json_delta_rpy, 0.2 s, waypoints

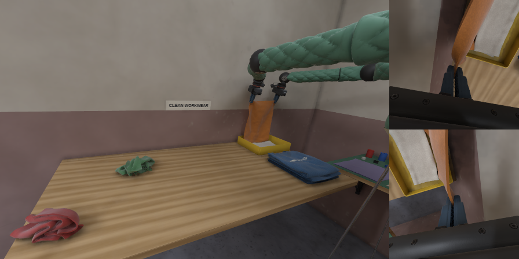R 1019 -331 384, 25 0 -97, 97 0 25, 3. L 1041 -89 382, 25 -1 -97, -97 0 -25, 4. Base. Camera -82 925 531, 87 -40 -28, -40 -91 7

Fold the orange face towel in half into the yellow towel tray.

{"right": {"position": {"x": -11.7, "y": 0.3, "z": -11.1}, "rotation": {"roll": -0.1, "pitch": 0.8, "yaw": -0.3}, "grip": 0.01}, "left": {"position": {"x": -17.8, "y": 0.1, "z": -10.8}, "rotation": {"roll": -0.1, "pitch": 0.6, "yaw": 0.0}, "grip": 0.02}, "base": {"forward": 0.0, "left": 0.1, "turn_left": 0.0}}
